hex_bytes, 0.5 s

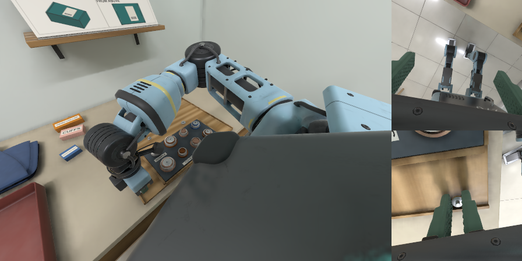R -168 411 162, -1 100 0, 76 0 -65, 15. L -241 117 -82, 0 100 0, 51 0 86, 110. Base. Head -60 45. Camera 437, 0 71 70, 100 0 0

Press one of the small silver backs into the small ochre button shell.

8008007B4800800800FFF800800800800800800000800800800800800
